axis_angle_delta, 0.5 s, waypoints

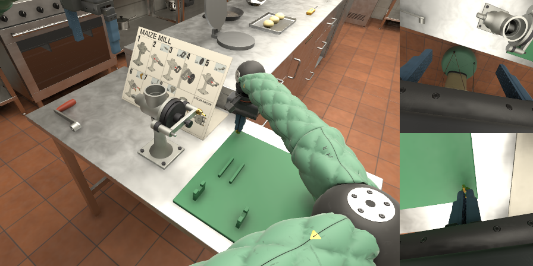R 909 -269 48, 0 1 -100, 2 100 1, 3. L 641 38 377, 0 0 -100, 0 -100 0, 110. Base. Camera 268 -444 620, 65 33 -69, 49 -87 4

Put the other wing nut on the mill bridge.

right position: -9.7 1.3 5.3; rotation: 0.85 0.34 -0.41 33.9; gripper: 0.0
left position: -0.1 0.0 0.0; rotation: -0.45 -0.89 -0.04 0.1
base: 0.0 0.0 0.0
